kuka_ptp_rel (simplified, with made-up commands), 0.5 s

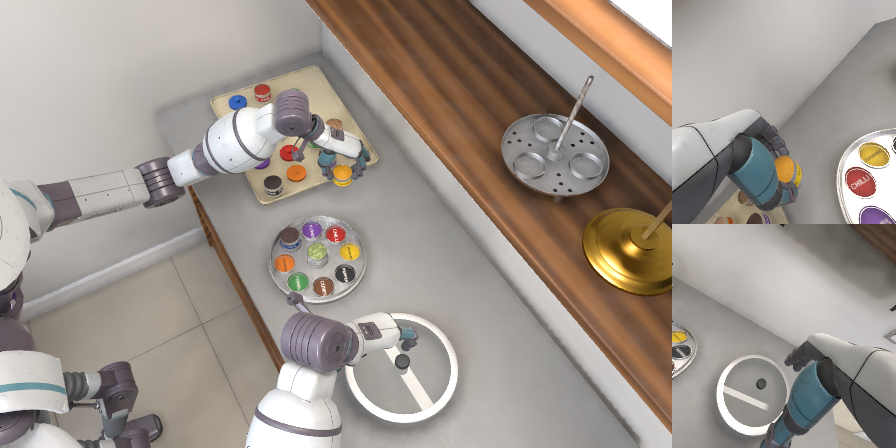R joints 88 58 -39 119 -122 93 -135, 707 -294 271, 0 0 -100, 100 0 0, 119, tips 21 -14 152, 30 130 154, 6 130 155. L joints 76 24 -21 92 34 -90 7, 876 216 149, 1 1 -100, -96 27 -1, 44, tips 21 -26 153, 30 -89 154, 5 -91 154. Torso joints 405. Base. Camera 490 -639 1353, 21 50 -84, 92 -40 0

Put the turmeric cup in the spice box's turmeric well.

L: PTP_REL {A1 -1.51, A2 -5.36, A3 -5.43, A4 3.43, A5 2.24, A6 0.38, A7 -3.54}
L: GRIP(29.2)
